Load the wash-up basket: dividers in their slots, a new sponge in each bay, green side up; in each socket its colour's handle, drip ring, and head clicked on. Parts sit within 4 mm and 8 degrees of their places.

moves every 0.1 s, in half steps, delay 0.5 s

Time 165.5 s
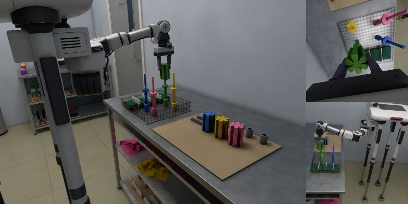C520 R514558552500600502414501449054e433519519

R501492503
R500482500
R500480500
hold
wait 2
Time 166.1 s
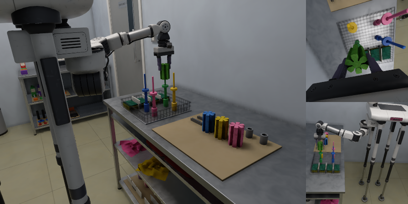C520 R514558552500600502414501449054e433519519

hold
R500510500
R500518500500500500525
R500518500
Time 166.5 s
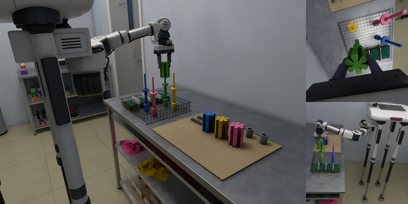C520 R515556552499600501414500448054e434518518

hold
hold
hold
hold
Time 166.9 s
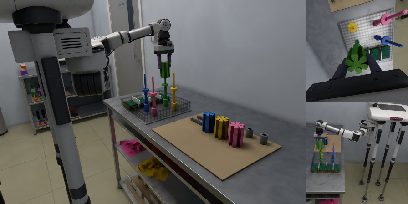C520 R515557552499600501414500448054e434518518

hold
hold
R500478500
R502454496
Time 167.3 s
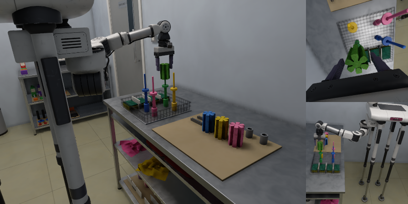C520 R515558552499600501414500448078e433519519

R514442473
R526452444
R542488418
R547522405
R551546400
R551550400
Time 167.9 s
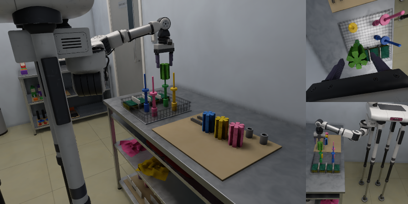C520 R515553552499600501414500448079e434517518

R550550398
R550550399498502499500
R550548399
R551548400
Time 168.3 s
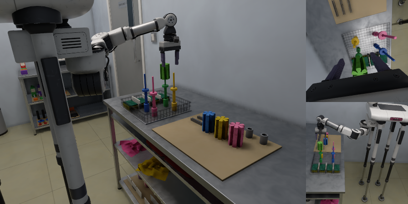C520 R523552536499600502414500448079e437514518

R552548398
R552548398
R550548399498500499500
R550548399
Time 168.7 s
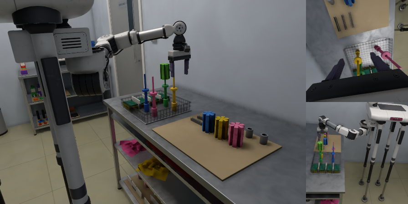C520 R533562516499600502414500449079e443517519

R550548399
R551548402
R545546410498502499500
R539540425
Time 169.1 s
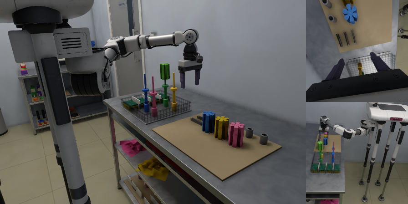C520 R543571495499600502414500449079e455519518

R524538454
R512534477
R503522493
hold
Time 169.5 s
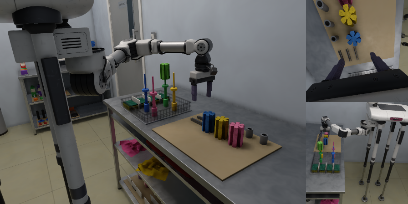C520 R553581475499600501414500449079e470522515

hold
hold
hold
R503516503500498500500
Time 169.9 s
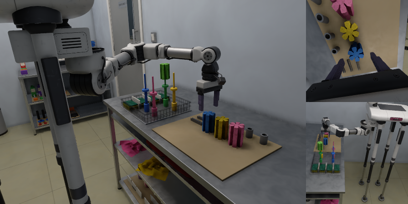C520 R558588467499600500413500450079e480526512

R507534505
R505552504
R503556503
R499548502
R500534500501500498463e504524500
R500520500
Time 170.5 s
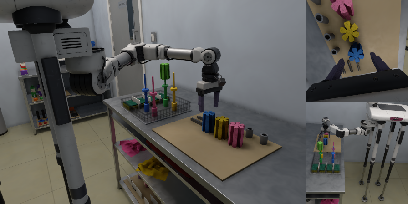C520 R558589467500600500414500450079e480527512

hold
hold
R500500500
hold
